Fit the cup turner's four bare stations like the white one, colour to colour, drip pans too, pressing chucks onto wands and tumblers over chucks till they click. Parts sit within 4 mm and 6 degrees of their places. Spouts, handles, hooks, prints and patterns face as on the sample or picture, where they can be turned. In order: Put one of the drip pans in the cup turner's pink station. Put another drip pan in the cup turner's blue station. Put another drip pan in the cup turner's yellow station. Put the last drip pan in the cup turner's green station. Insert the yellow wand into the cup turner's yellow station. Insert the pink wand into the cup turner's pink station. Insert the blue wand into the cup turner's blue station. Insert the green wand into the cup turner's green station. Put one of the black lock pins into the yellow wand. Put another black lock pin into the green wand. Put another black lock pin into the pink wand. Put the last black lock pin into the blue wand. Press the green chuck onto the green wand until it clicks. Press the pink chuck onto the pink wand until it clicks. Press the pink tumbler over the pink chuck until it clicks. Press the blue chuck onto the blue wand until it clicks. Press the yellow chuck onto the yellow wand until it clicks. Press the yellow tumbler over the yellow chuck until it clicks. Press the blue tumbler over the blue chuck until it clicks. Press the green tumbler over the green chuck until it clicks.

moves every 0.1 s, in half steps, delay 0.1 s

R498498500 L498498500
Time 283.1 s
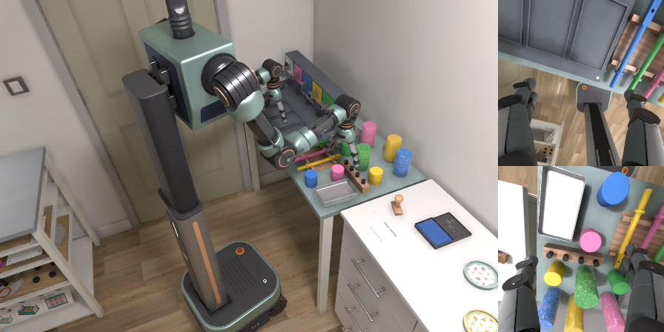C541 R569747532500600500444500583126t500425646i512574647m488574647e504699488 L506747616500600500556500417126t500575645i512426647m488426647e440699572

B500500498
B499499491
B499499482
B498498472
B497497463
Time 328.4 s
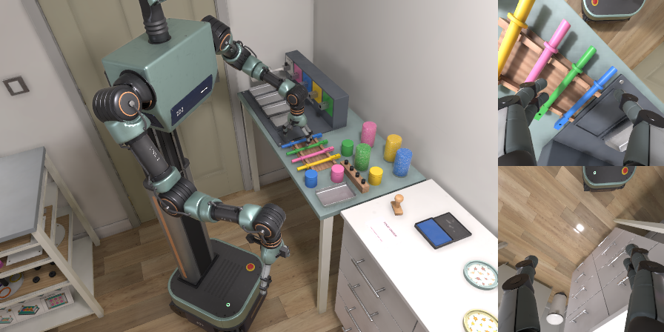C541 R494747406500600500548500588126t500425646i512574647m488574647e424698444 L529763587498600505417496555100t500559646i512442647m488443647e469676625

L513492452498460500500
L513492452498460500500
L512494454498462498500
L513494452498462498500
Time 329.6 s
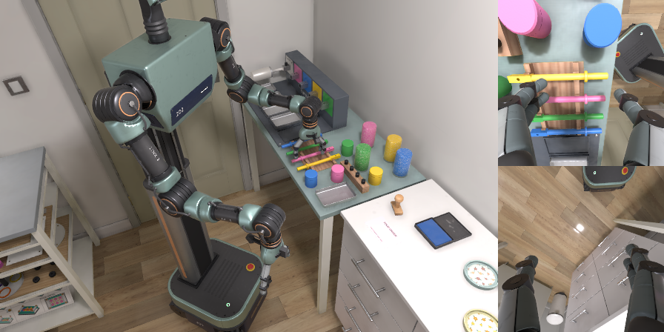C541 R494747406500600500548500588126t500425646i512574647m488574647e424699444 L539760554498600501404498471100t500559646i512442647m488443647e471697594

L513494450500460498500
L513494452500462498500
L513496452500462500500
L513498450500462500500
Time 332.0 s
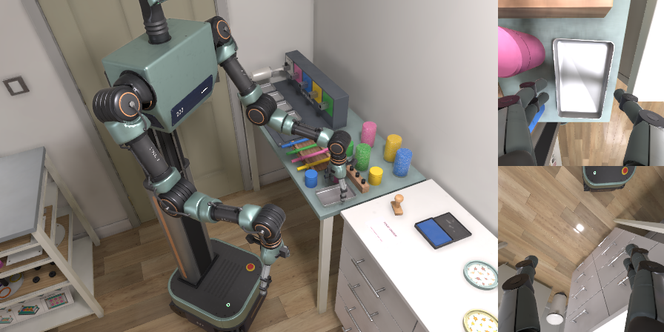C541 R494747406500600500548500588126t500425646i512574647m488574647e424699444 L560772512500600500528500404100t500559646i512442647m488443647e492694548

hold
L498504502498500500500
L496512501
L496518501
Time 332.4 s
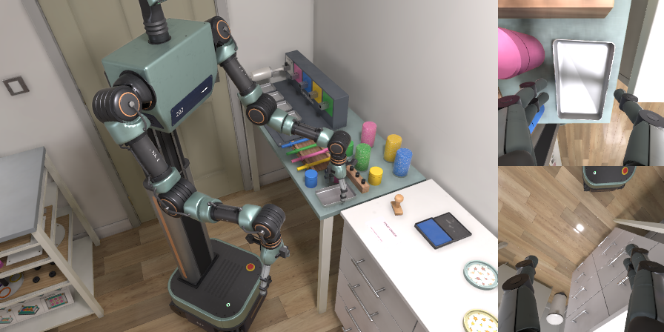C541 R494747406500600500548500588126t500425646i512574647m488574647e424699444 L560773512500600500528500404100t500559646i512442647m488443647e492694548

L496518499
L498516500
L498512502
hold
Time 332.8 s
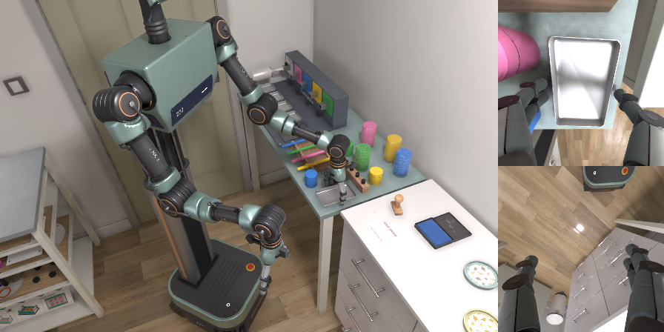C541 R494747406500600500548500588126t500425646i512574647m488574647e424699444 L560777512500600500528500404100t500559646i512442647m488443647e493693547

L498500502
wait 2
Lt500495500i500504500m500504500
L498500502
Li500504500m500505500
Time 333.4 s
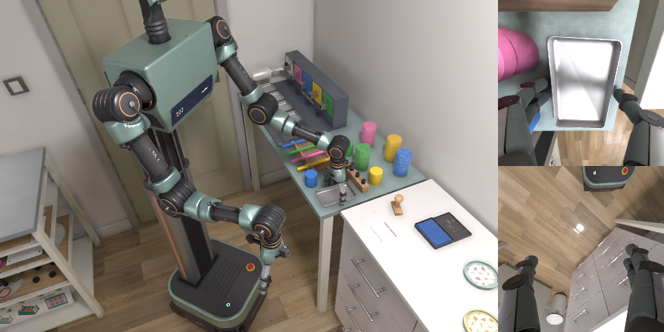C541 R494747406500600500548500588126t500425646i512574647m488574647e424699444 L560778512500600500528500404096t500557646i512444647m488444647e493693547

Lt500498500i500505500m500505500
Lt500498500m500505500
Lt500498500i500504500
Lt500501500i500501500m500501500
L498494500t500496500i500504500m500504500
L498480500t500490500i500507500m500508500
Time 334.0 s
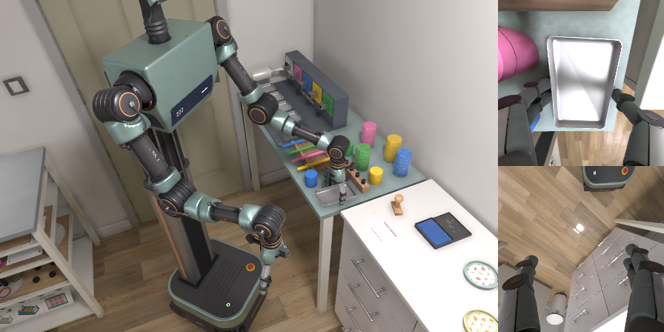C541 R494747406500600500548500588126t500425646i512574647m488574647e424699444 L560778512500600500528500404089t500555646i512449647m488449647e493693547

L498462500t500486500i500510500m500510500
L496442499500502498500
L493424503501504496500t500485500i500512500m500513500
L484418525503504497500
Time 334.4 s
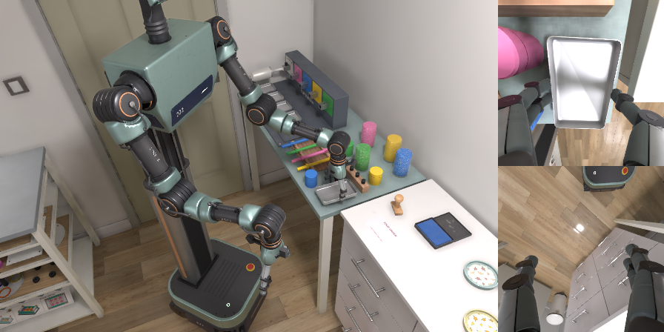C541 R494747406500600500548500588126t500425646i512574647m488574647e424699444 L560771512501600500528499404086t500553646i512450647m488450647e491695548

L480424555502504498500t500486500m500512500
L477448587500502500500t500487500i500510500m500510500
L475474605498500500500t500489500i500509500m500509500
L471492614498498502500t500490500i500508500m500508500
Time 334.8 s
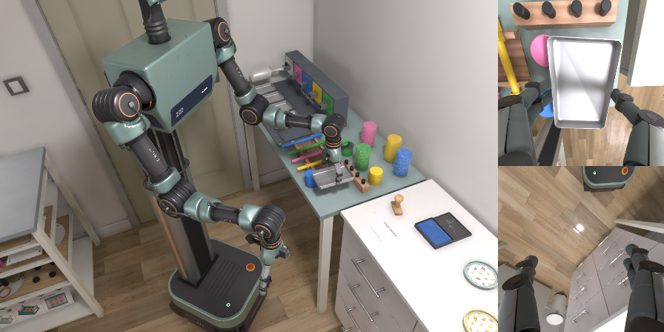C541 R493747406500600500548500588126t500425646i512574647m488574647e424699444 L557757522503600500525500403085t500553646i512451647m488451647e484699558

L472500610t500491500i500507500
L471506612500498502500m500507500
L470506608500498502500t500491500i500506500
L470506608500496502500t500492500m500506500
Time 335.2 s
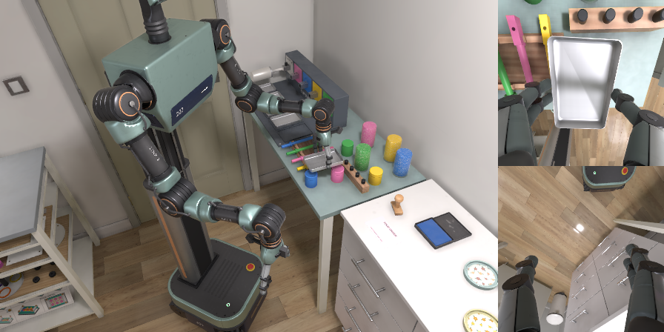C541 R494747406500600500548500588126t500425646i512574647m488574647e424699444 L551757545502600499526499403086t500554645i512451647m488451647e479699583

L470506610
L470508610500498502500
L470508608500498502500
L472510609500496502500
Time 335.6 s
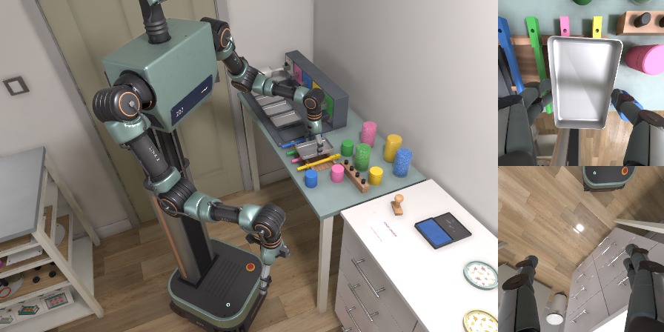C541 R494747406500600500548500588126t500425646i512574647m488574647e424699444 L545759568501600499528499404086t500554645i512451647m488451647e475689608

L472510609
L472510610500498502500i500505500
L470510610500498502500
L468510606
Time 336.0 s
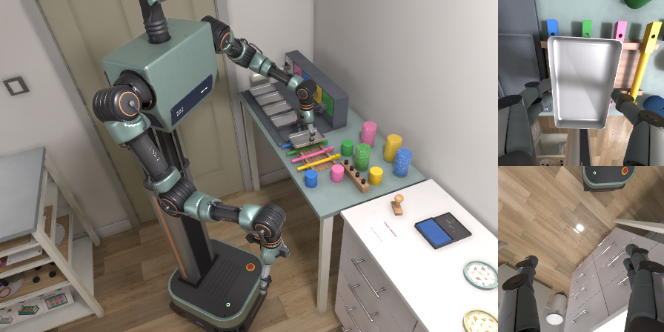C541 R494747406500600500548500588126t500425646i512574647m488574647e424698444 L539761591500600498530499405086t500554645i512451647m488451647e475670627

L467514605502498500500
L466520599502496500500
L470526588
L476530564502498498500
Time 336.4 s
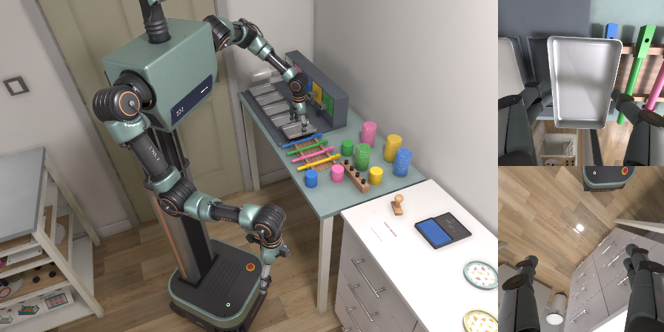C541 R494747406500600500548500588126t500425646i512574647m488574647e424698444 L533765613499600499532499405086t500554645i512450647m488451647e478654636

L481530539
L489516514500500498500
L495504503
hold
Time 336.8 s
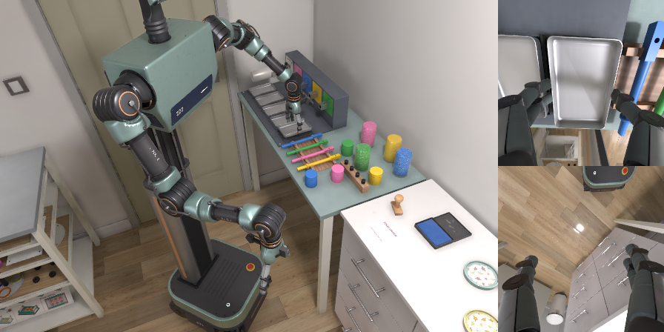C541 R494747406500600500548500588126t500425646i512574647m488574647e424698444 L529771623500600499533499406086t500554645i512450647m488451647e474656636

hold
hold
hold
L496506499501498496500
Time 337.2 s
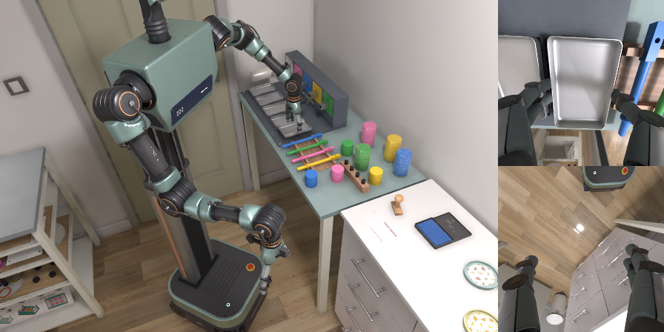C541 R494747406500600500548500588126t500425646i512574647m488574647e424698444 L529771623500600499533499405086t500554645i512450647m488451647e474656636

L496514499
L496516499
L498514500500500498500
L497514497
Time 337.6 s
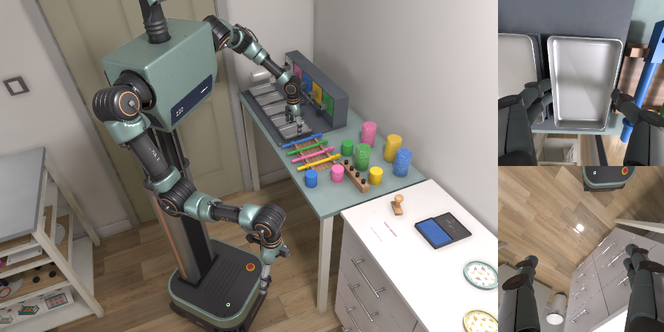C541 R494747406500600500548500588126t500425646i512574647m488574647e424698444 L529774623502600500534499406086t500554645i512450647m488451647e472660635

L497510497
hold
hold
L498500500
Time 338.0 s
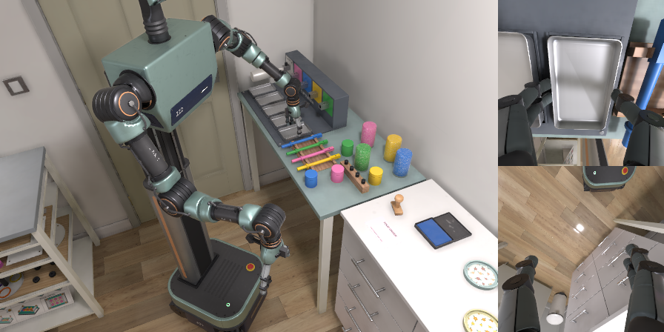C541 R494747406500600500548500588126t500425646i512574647m488574647e424698444 L529776623502600500533499406086t500554645i512450647m488451647e471663634

hold
Lt500494500i500504500m500505500
L498498500t500498500i500502500m500502500
Lt500501500i500499500m500499500
Lt500502500i500498500m500498500
Lt500503500i500496500m500497500
Lt500504500i500495500m500496500
L498494500i500495500m500494500
L498486500
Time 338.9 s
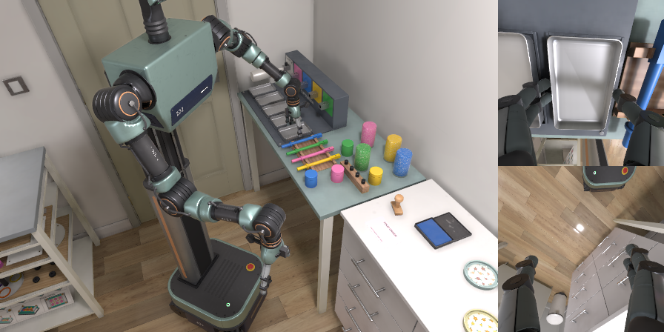C541 R494747406500600500548500588126t500425646i512574647m488574647e425698444 L529776623502600500533499406093t500557645i512447647m488447646e471663633

L498478500t500500501
L498474502m500499500
L496476499t500499500
L496484499
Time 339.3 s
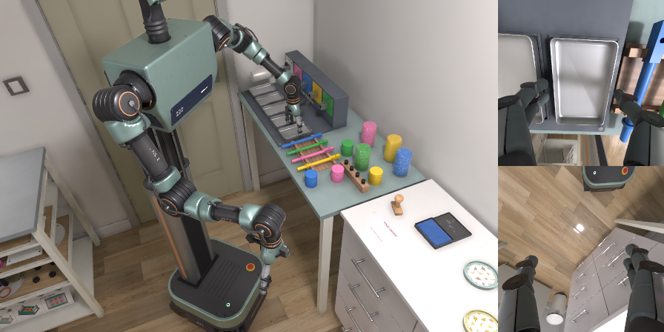C541 R494747406500600500548500588126t500425646i512574647m488574647e424698444 L529773623502600500533499406098t500559646i512444647m488443646e473658635

hold
L498496500
hold
L498496500500502500500t500496500i500504500m500505500
L497494495500508500500t500488500i500512500m500512500
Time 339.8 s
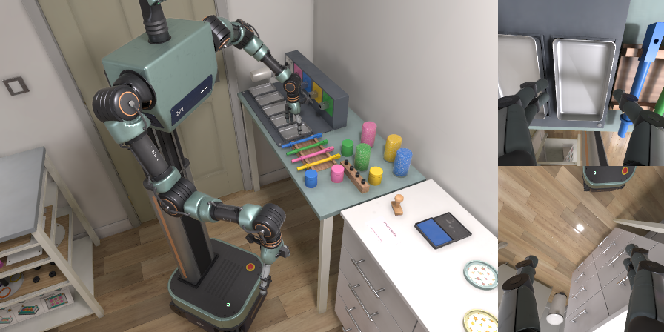C541 R494747406500600500548500588126t500425646i512574647m488574647e424698444 L529771623502600500533499406098t500558645i512444647m488443646e474655637

L498490489500516500500i500512500m500512500
L501488484500524498500t500491500i500512500m500512500
L502486480500530498500t500495500i500512500m500512500
L503484478500534498500t500496500i500512500m500512500
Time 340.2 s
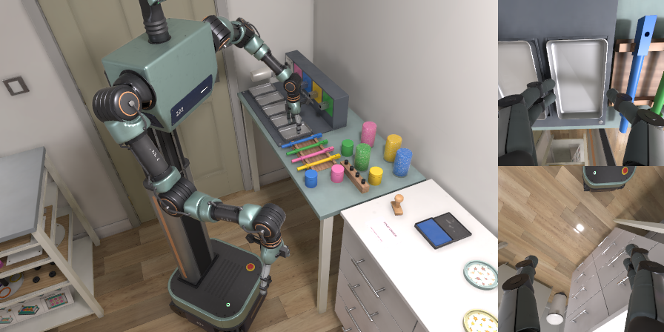C541 R494747406500600500548500588126t500425646i512574647m488574647e424698444 L530770621503600500523499403075t500547645i512455647m488455646e475654637

L503482476498538498500t500495500i500512500m500512500
L504482474498540498500t500493500i500512500m500512500
L504482474498538498500t500488500i500505500m500505500
L504484474500538498500t500488500i500505500m500505500
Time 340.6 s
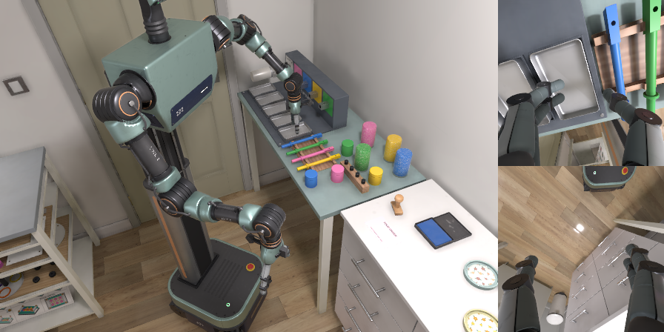C541 R494747406500600500548500588126t500425646i512574647m488574647e424698444 L531767616504600498496498400055t500541645i512469647m488469647e477651637

L504486472500540498500t500488500i500503500m500504500
L504488472500540498500t500498499i500505499m500504499
L504490472500540500500t500497500i500502500m500502500
L504492472500540500500t500497500i500502500m500502500
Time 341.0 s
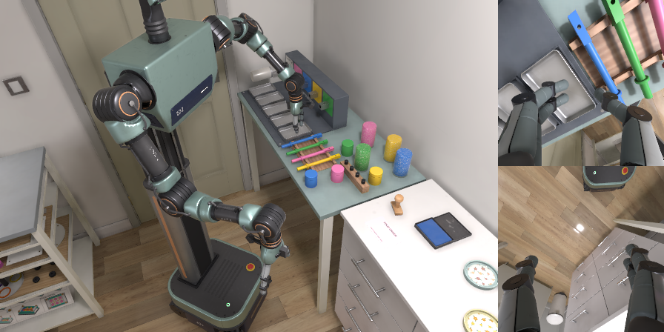C541 R494747406500600500548500588126t500425646i512574647m488574647e424698444 L532765611504600497472499404038t500529646i512474647m488474647e478650637

L505492470500540498500t500491498i500505499m500505499
L506494471500540498500t500499500i500501500m500501500
L507496469500540500500t500501500i500499500m500499500
L509496469500538500500
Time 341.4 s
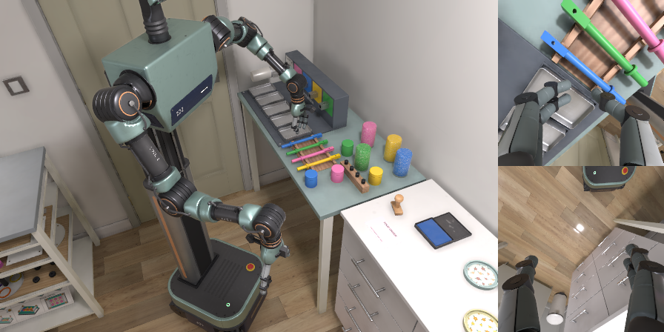C541 R494747406500600500548500588126t500425646i512574647m488574647e424698444 L534763605504600496442499418029t500523644i512478646m488478646e477654636

L509496469500538498500t500501501
L509498469500540498500
L509498469502540498500
L509498469502540498500
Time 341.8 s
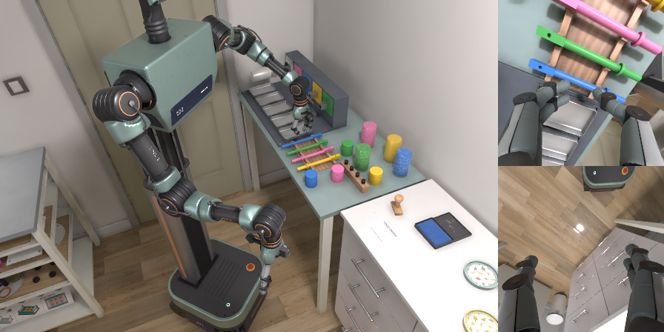C541 R494747406500600500548500588126t500425646i512574647m488574647e424698444 L536763598503600496422500438033t500526646i512476646m488476646e475662633

L507496469500540498500
L507498469500540500500
L507498469502540500500
L509498467502540498500
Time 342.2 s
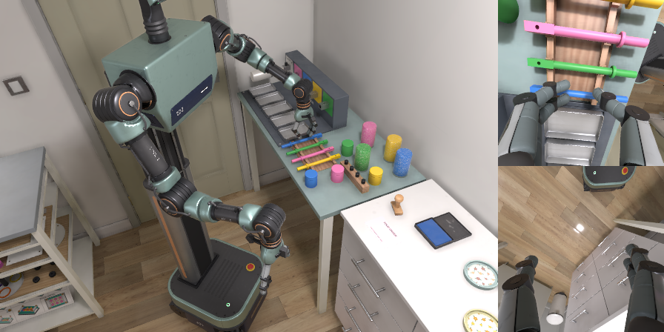C541 R494747406500600500548500588126t500425646i512574647m488574647e424698444 L538763592502600496407501463033t500526646i512476646m488476646e474669629

L509498469502540498500
L509498469500538498500
L509498469500538500500
L507500469502540500500
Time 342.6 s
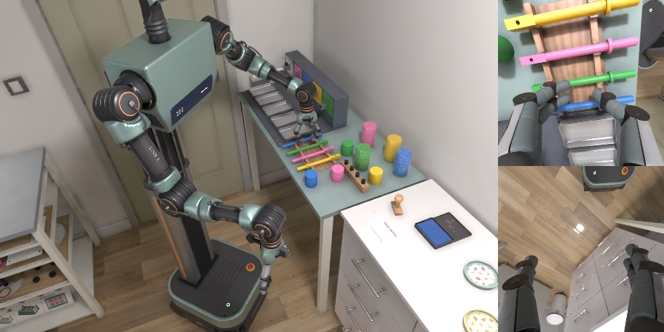C541 R494747406500600500548500588126t500425646i512574647m488574647e424698444 L541763586502600496400502491033t500526646i512476646m488476646e474676623

L509500469502540498500
L509498469502540498500
L509498469500540498500
L507498469500540500500
